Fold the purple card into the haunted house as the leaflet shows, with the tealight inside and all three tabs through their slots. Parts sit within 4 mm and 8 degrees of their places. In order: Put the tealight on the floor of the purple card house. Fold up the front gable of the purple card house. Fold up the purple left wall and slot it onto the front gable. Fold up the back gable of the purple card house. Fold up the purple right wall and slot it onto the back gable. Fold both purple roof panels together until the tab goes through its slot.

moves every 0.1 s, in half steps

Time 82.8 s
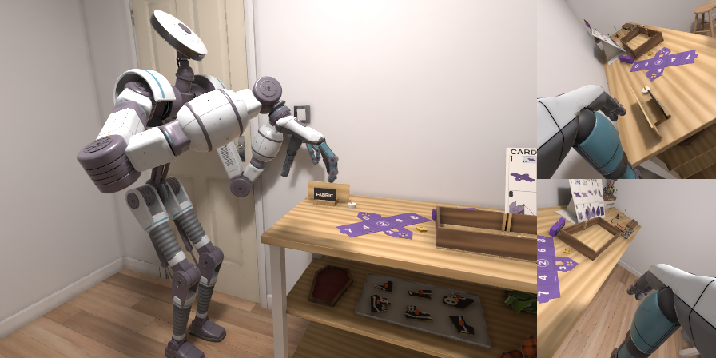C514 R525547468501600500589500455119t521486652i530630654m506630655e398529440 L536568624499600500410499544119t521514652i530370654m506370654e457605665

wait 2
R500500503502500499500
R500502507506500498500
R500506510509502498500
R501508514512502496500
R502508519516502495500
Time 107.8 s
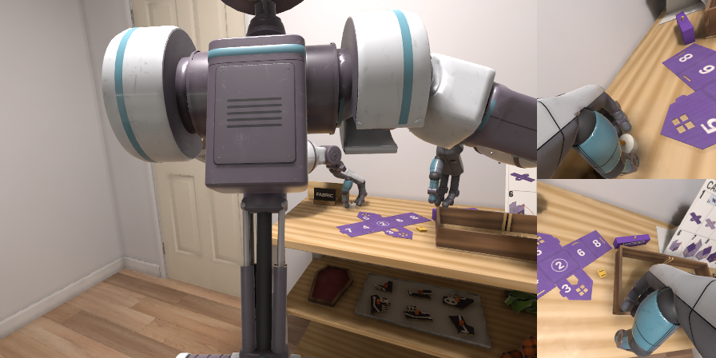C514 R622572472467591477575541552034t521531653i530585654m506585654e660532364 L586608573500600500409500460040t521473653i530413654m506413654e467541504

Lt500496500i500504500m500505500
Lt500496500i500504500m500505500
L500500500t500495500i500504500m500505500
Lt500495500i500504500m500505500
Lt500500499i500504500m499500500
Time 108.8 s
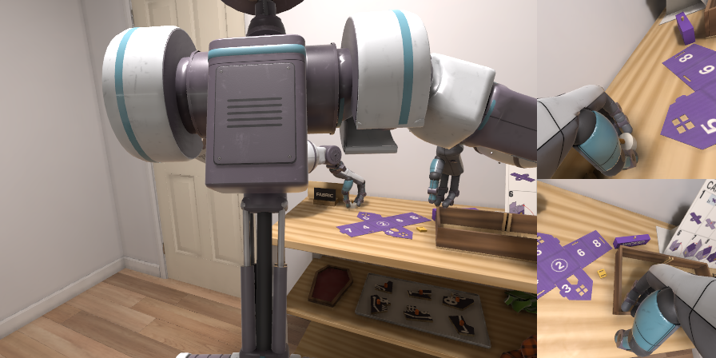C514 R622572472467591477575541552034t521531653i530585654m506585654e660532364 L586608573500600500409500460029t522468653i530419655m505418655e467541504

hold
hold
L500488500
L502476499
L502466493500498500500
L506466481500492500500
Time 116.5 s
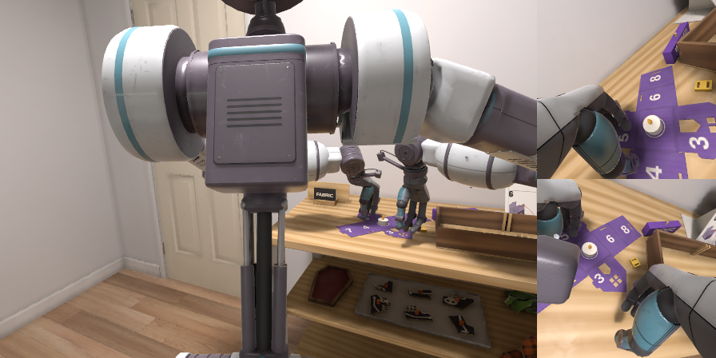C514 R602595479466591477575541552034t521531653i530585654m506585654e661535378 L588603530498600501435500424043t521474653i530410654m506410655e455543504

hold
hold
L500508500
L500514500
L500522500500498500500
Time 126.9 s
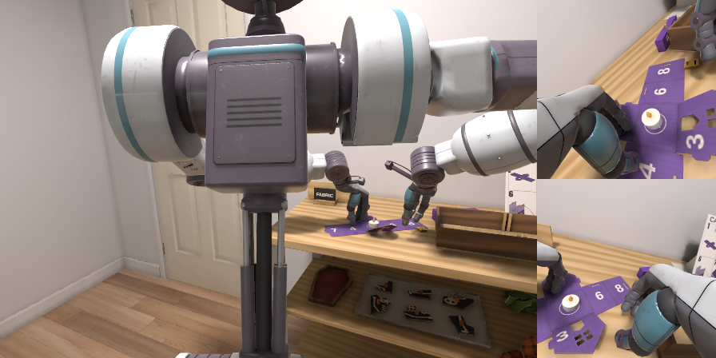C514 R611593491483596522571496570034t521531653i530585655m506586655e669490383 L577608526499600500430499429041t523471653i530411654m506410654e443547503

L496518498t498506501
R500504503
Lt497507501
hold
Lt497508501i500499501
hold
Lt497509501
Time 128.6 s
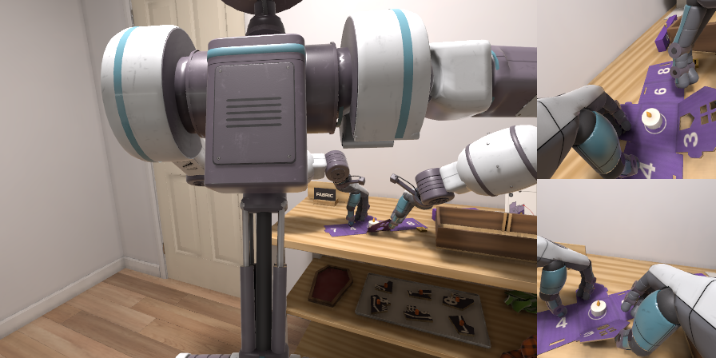C514 R602597499466587536553486583034t521531653i530585655m506585655e669497382 L576608526499600500430499429046t521477654i530410654m506410655e443547503

R497482530501464514500 Lt500499500
R498486527498462514500
R498490524495464514500
R498496517496472511500 Lt501498500
R498500511497480510500
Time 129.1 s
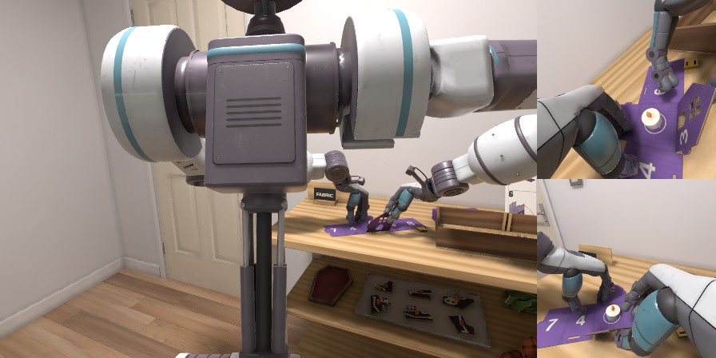C514 R600595503449583522529492595034t521531653i530585655m506585655e669490384 L576608526499600500430500429046t520476654i530410655m506410655e442547503

R500500510498486507500
R500500510498488507500 Lt501497500
R498500511499488506500t500500501e497500510 Lt501497499
R500500510499486506500e498488521 Lt501496499e500508497
R500500513498484507500e497472540 Le499508496
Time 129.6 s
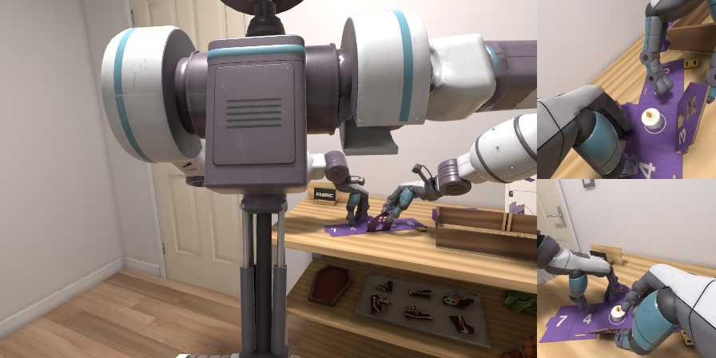C514 R599594504444581516519494598035t521530654i530585655m506585655e669489387 L576608526499600500430500429044t521475653i530410655m506410655e442548503

R498500514496482508500 Lt501497500
R495502514496480508500t501503500i500498500m500499500 L498516501
R495500516497476510500t501504499
R493500518496470511500t501508498i500496499m500498499e482442599 L498518501t501499500
R495500516496472511500t501514497i500492498m500496499 Li500498500
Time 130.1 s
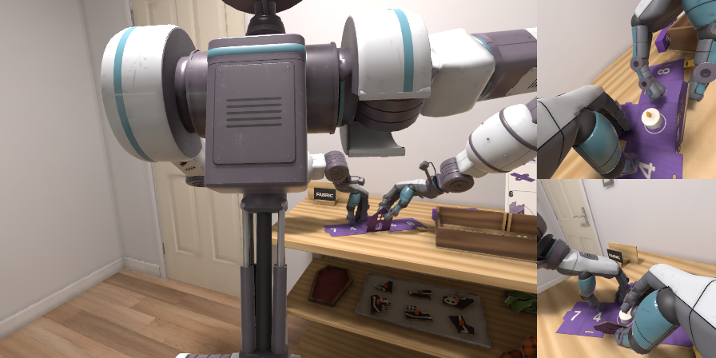C514 R598593507436576499497498600028t522535653i530582654m506584654e667478404 L576608526499600501430500429043t521473653i530410655m506410655e442548503

R496500515496478508500t502521494i500487496m500494498
R498504507496488505500t502522493i500486496m500493498
Ri500491497
Rt501510497i500493499m500495499
hold
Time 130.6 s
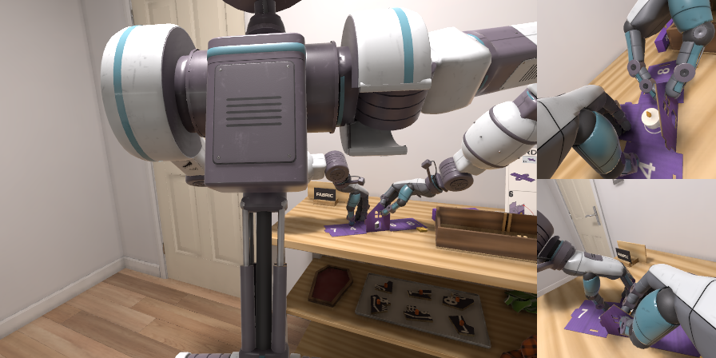C514 R597593508433574493489499599000t523553649i530570652m506576652e664473415 L576608526499600500430500429043t521473653i530410654m506410655e442547502

Rt501509498i499492498m500496500 Lt501500501
Rt501511497i499490497m500496500
Rt501512496m500496499
Rt501512495i500488496m500496499
R501504502t501513495i500487496m500496499 Lt501501500
Li500499501
Lt501502500
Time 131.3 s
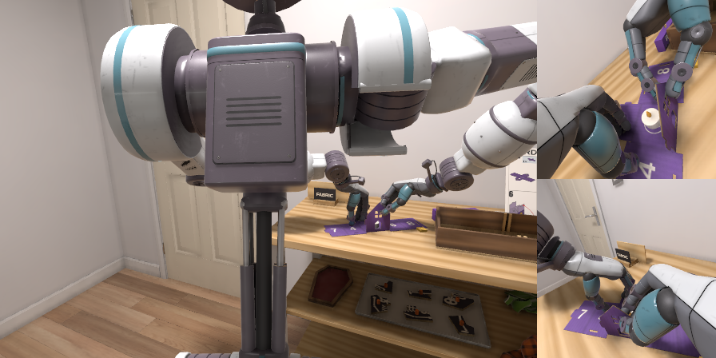C514 R597593508433574493490499599000t523553650i530569653m506571652e664473414 L576608526499600500430499429043t521473653i530410655m506410655e443547503

Rt502515494i499487495 L498514501
Rt502516494m500497499 L500502500497500502500
L507492502492500506500t501504500i500496500m500498500
L516484505484502509500t500504500i500495500m500497500
L529482508478504511500t499503500i500497500
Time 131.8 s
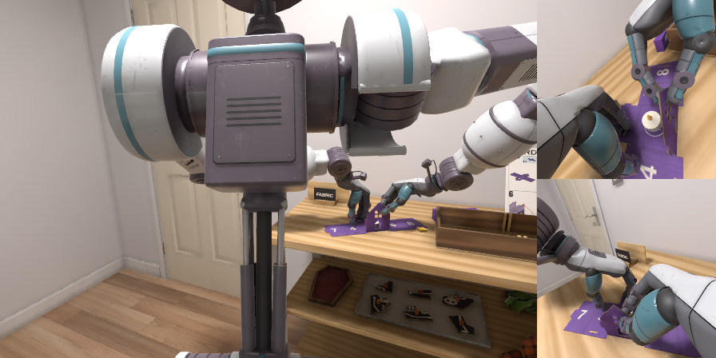C514 R597593509433574493489499599000t523553650i529569653m506571652e664473414 L578606526495600493429492430050t522477653i530406655m506408655e445545503

L535486506473504510500t499501500i500500499
L536492501473504510500
Ri500486494m500496499 L532498493476504511500i500501500e554484505
L529502486479504508500e550488503
L525506484480504507500
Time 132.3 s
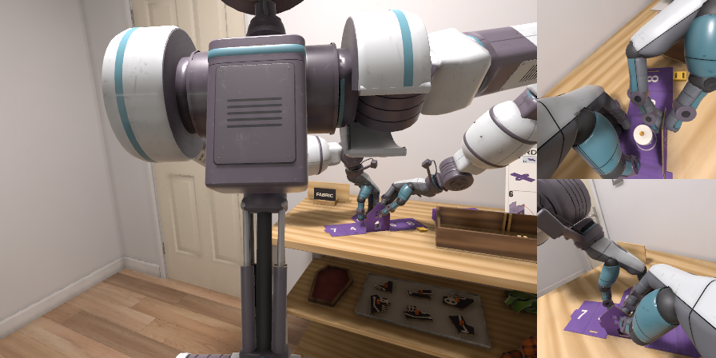C514 R597593509433574493489499599000t523553650i529569653m506570653e664473414 L585604525487596474428473436050t521478653i530407655m506407655e459541505

L524506485485502506500
L519506488489502506500
L514506492492502503500
hold
hold
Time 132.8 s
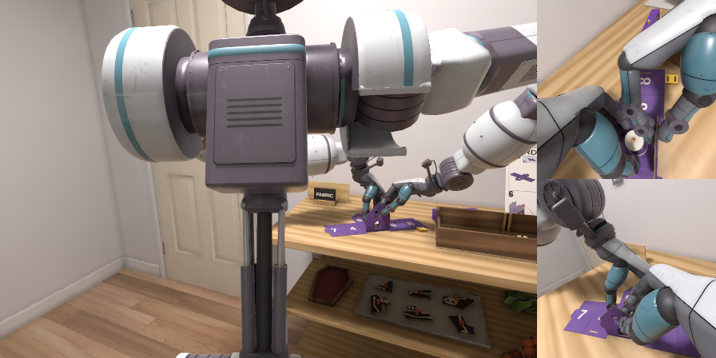C514 R597593509433574493489499599000t523553650i529569653m506570653e664473414 L589605522483592466428464440050t521478653i530407655m506408654e466540504

hold
L496506498m500498501
L492508496
L491508494
L491508494m501498501
L494508495
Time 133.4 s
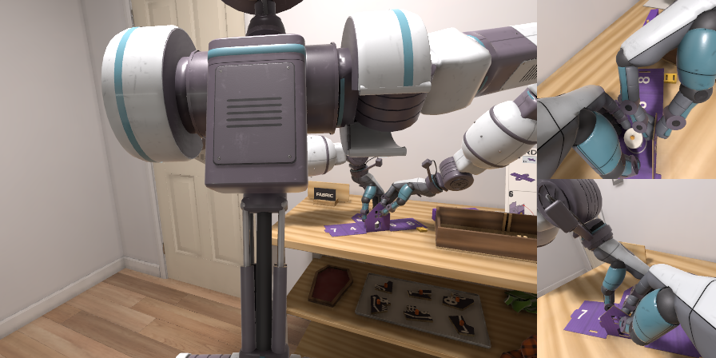C514 R597593508433574493489499599000t523553650i529569653m506570653e664473414 L588605521483593467428465440050t521478653i530407655m506408654e465541504

L494508495m500497501
L494508495
L494508495
hold
hold
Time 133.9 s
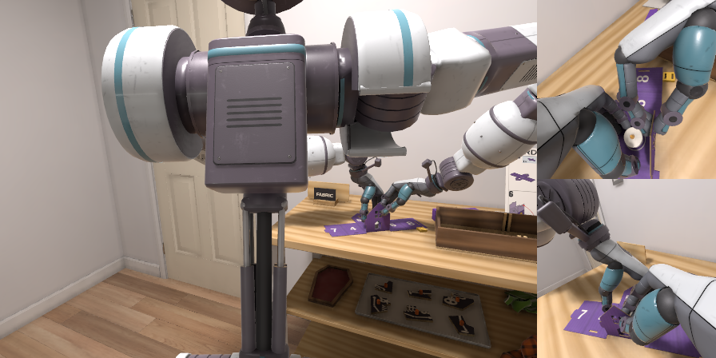C514 R597593508433574493489499599000t523553650i529569653m506570653e664473414 L587605520483593467428466440051t521478653i530407655m506406654e463541504

Rt501516493i501485494m500498499
Lm500499502
hold
L497506500m500499502
R500502500 L500500503
R500500500 L497494510497496502500t500503500i500497500m500495502
L495488516497492502500m500495501
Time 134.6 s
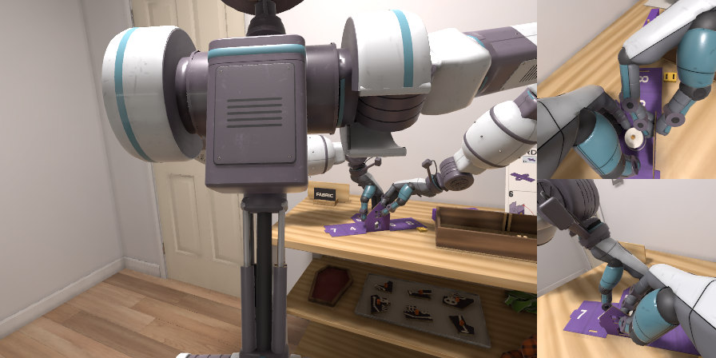C514 R597593508433574493490500599000t523553650i531569653m505571653e664473414 L587604521483593466429465440051t521478653i530407655m506406655e464541504

L485480526498484504500m500495500
L473478530499476506500t500501500m500499499
L456478528498470507500m500501499
L442482516498466507500m500502499e456488511
L431484504499464508500e443490510
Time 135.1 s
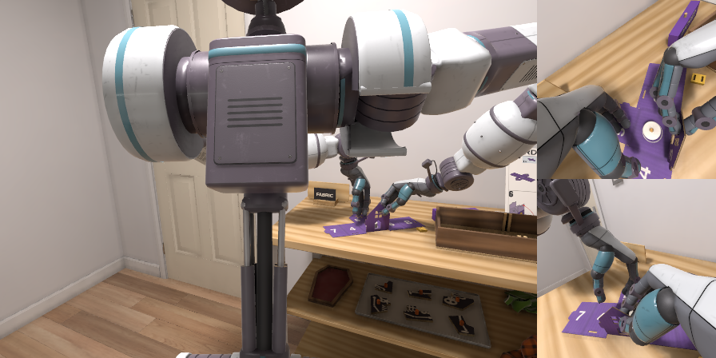C514 R597593508433574493489499599000t523553650i531569653m505572653e664473414 L577599527487591461447460425056t521480653i530404655m506403655e458538506

R500500500500500503500 L426484495499464508500e440494507
R503502500499500506500 L423488490497464510500e438500504
R506500501499500508500 L423486490497464510500e440498503
R507500500498500511500 L422490489497466510500
R507500500498500514500 L422494489497466510500
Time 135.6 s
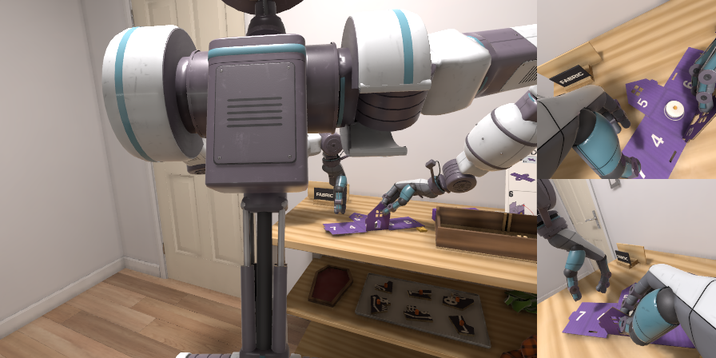C514 R598593508429570493490499599000t523553650i531569653m505572653e665474414 L558595524494590457476457413056t521480653i530404655m506404655e442538507

R508502501498500514500 L422504489496466511500
R507500502498500511500 L424512489496466511500
R506502501497500510500 L436518491496470508500e454510492
R503502500499500508500 L450518493498478507500
L469512496499486506500
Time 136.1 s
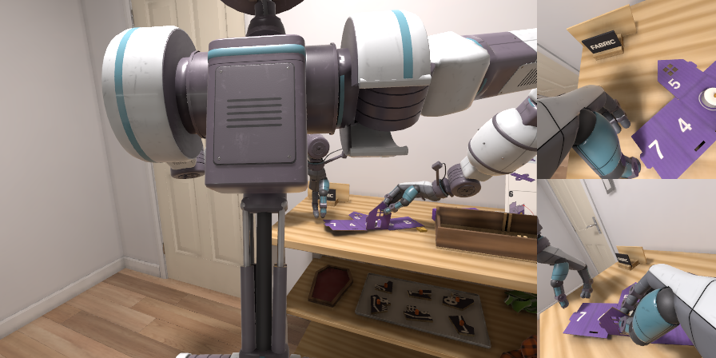C514 R599593509423564492490500599000t523553650i531569653m505572653e665477415 L543598522500589454500454411056t521480653i530404655m506404655e429540505

hold
R503500500
hold
hold
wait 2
R499500498
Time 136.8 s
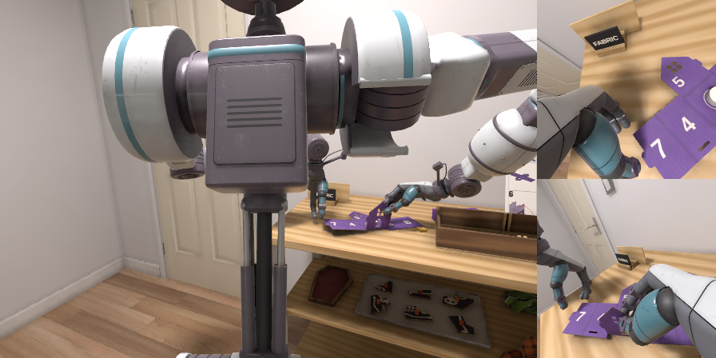C514 R599593509423563492490499599000t523553650i531569653m505572653e665477415 L542599522499589454503454411056t521480653i530404655m506404655e428541505

hold
hold
hold
L497500492500494497500
L495500484500490497500
L497508482500490497500
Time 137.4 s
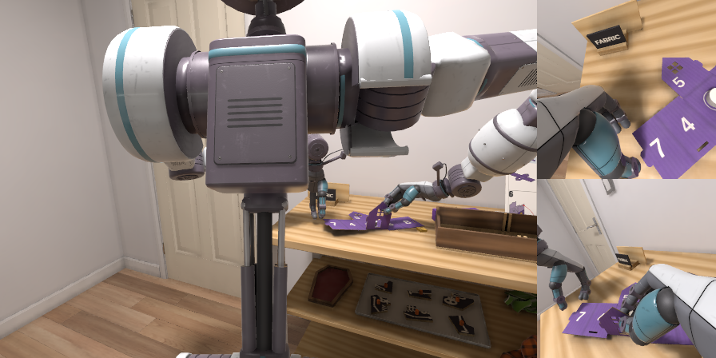C514 R599593509423563492490499599000t523553650i531569653m505572653e665477415 L541599520502589454505454411056t521480653i530404655m506404655e427542504

L503516488
L507522492
L508520494
L509514488
L511508484
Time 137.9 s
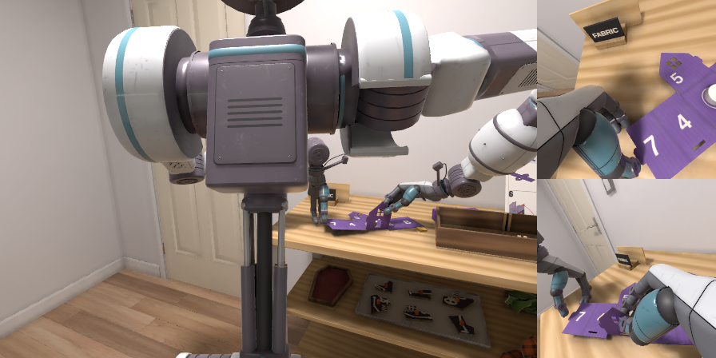C514 R599593509423563492490499599000t523553650i531569653m505572653e665477415 L543602518503589455507454411056t521480653i530404655m506404655e428545503

L511504482
L511502484
L509500486
L507496490
R494500499501500494500 L505484494500498497500e497492502
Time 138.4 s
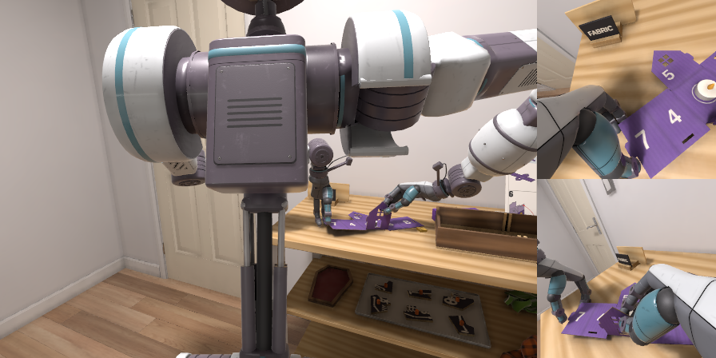C514 R599593509423563492490499599000t523553650i531569653m505572653e665477415 L545603514503589455507454411056t521480653i530404655m506404655e430546503

R489500498499498488500 L504468495501496494500e491488504
R489500498501498484500 L506456498502494489500e485490504
R489500498501500484500 L510454500502492483500e483498498
R493502498502500486500 L517452502504490479500e481502494
R494502499502500489500 L526450501505488476500e482506493
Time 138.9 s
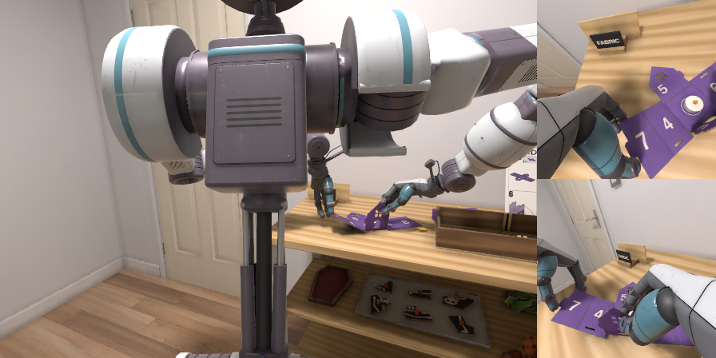C514 R597593508431572492489500599000t523553650i531568653m505573654e664474415 L548593514516589457507456411056t521480653i530404655m506404655e427544503

R497504500500500493500t502516494i498485494m501495499 L532458499505486474500
R497504500 L536462501506486471500i500500499
R500506500 L540470500506488471500
R500508500 L546480501505488474500
R503510500 L545494496503490478500
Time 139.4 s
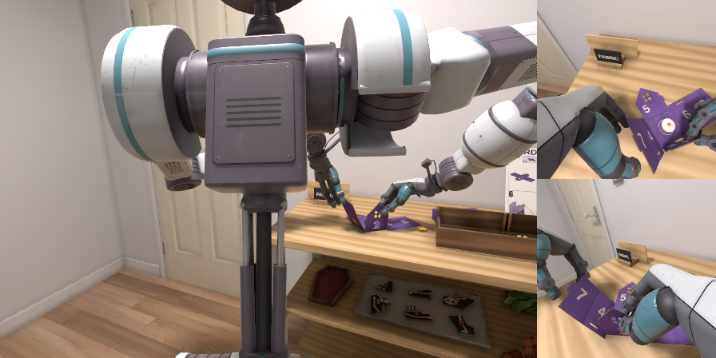C514 R596593508433574492489500599000t523552651i530568653m506572654e664473415 L558584514540584464507458409056t521480653i530404654m506404655e425549500

L540506497504492482500e509524488
R504510499 L529516496
L522520496502498496500
L515520496i500501501
L510520497
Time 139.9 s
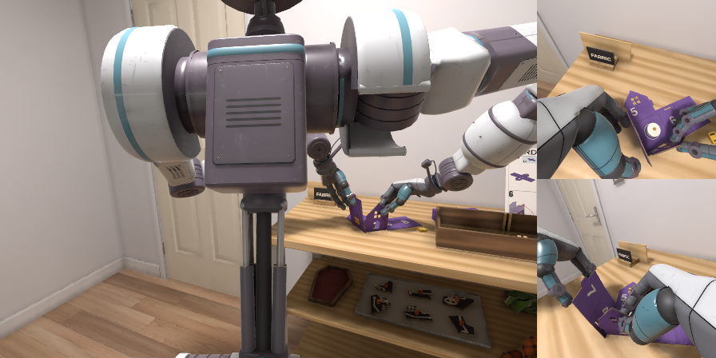C514 R596593508433574493489500599000t523552651i530568653m506572654e664473415 L565586513548581468507459409056t521480653i530404654m506404655e428554498

L504512499
L502506499
hold
Li500499500
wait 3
L502502503i501500500
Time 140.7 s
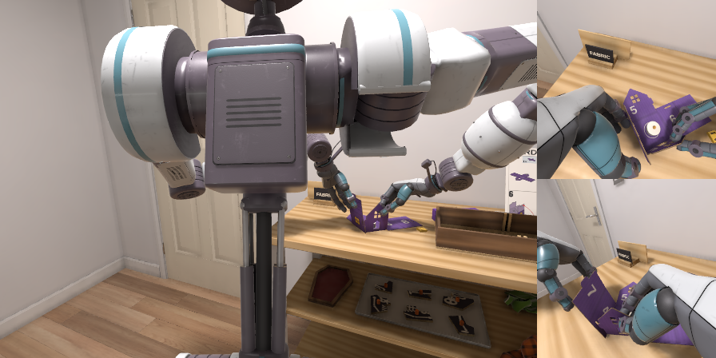C514 R596593508433574493489500599000t523552651i530568653m506572654e664473415 L566588512548581468507459409056t521480653i530404655m506404655e428555497

hold
hold
hold
R503510500506500501500 L506502501500496500500i499500499
R503510500511500502500 L509502498498492501500
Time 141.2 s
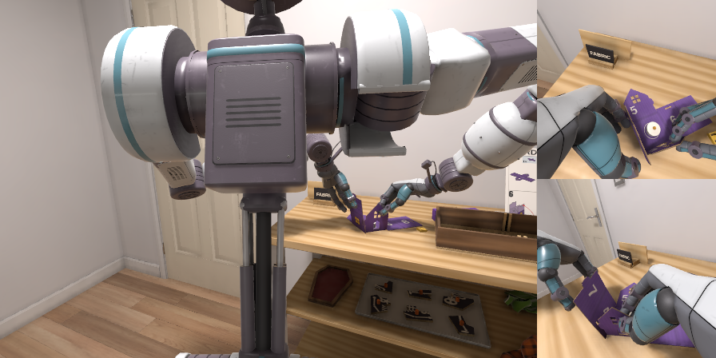C514 R596593508433574494489497599000t523553651i530568653m506572654e665474414 L566588513549581468508459409056t521480653i530404654m506404655e428555497

L513504498
R506508501 L514504499i500499500
R504508505497502500500 L511504504
R502508506493502498500 L506504505
R502508506492500499500
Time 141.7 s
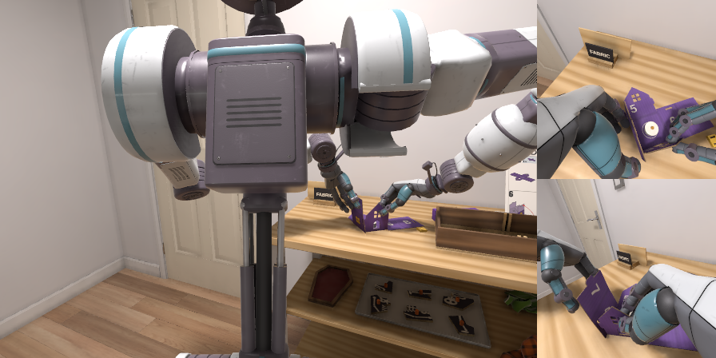C514 R596593509433574495489497599000t523553651i530568653m506571654e665476412 L568589513549581469511459409056t521480653i529404654m506404655e431556497

R502508506492500499500
R502508506492500499500 L506500501i501500501
R501508504493500498500
R501508504493500498500 L504502502
R501508504493500498500 L504502502
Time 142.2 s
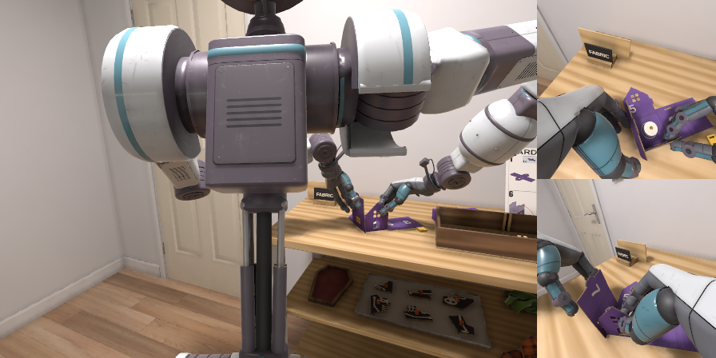C514 R596593510433574491489502599000t523553651i530568653m506571654e663472418 L569589513549581469511459409056t521480653i530404655m506404655e432556497

R501510502497500500500 L507502502
R503510498503500500500 L510502503
L510504503
R502508493504500502500 L510502503
R502508496503500500500 L508502504
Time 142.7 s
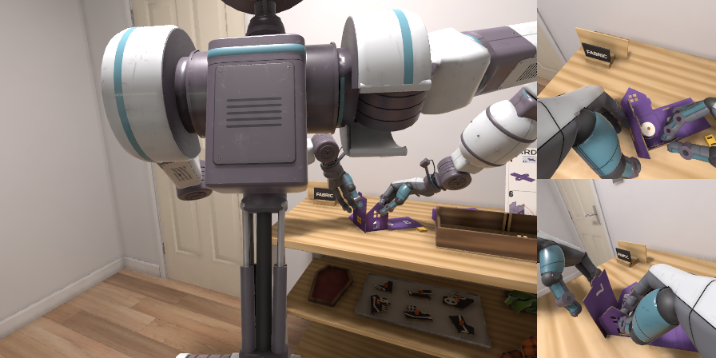C514 R596593509433574492489500599000t524553651i530568653m506571654e664472417 L571589513549581469510459409056t521480653i530404655m506404655e434556497

L506502505
Li499500499
hold
L502500499
Li500499500
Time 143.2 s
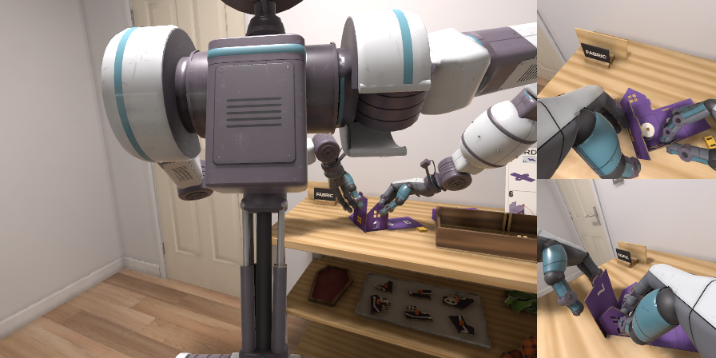C514 R596593509433574493489500599000t524553651i530568653m506571654e664473416 L572589513549581469510459409056t521480653i529405654m506404655e434556497

hold
hold
R502506499 L491498514500504503500t500497500i500503501m500503500e492484509
R502502499 L483494530499508508500t500495499i500503500m500502499
L480492550497510512500t500499500i500501500m500501500
L485496556496506515500t500497500i500502500m500503500
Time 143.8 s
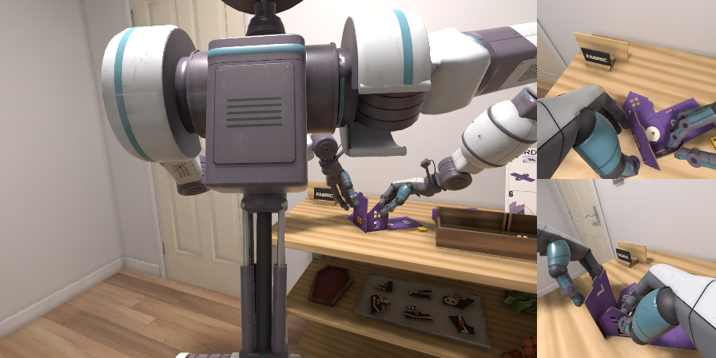C514 R596593509433574493489500599000t523553651i530568653m506571654e664473416 L569588518544583466508459409050t521477653i529407654m506406654e434552500

L496498565496500518500t500496500i500505500m500504500
L507502570497494520500t500496500i500505500m500505500e548460524
L515504574498490521500t500496500i501505500m500505500e560458523
L515506574498488521500t500496500i501505500m500504500e564460519
L519510568497488520500i500504500m500504500e569466516
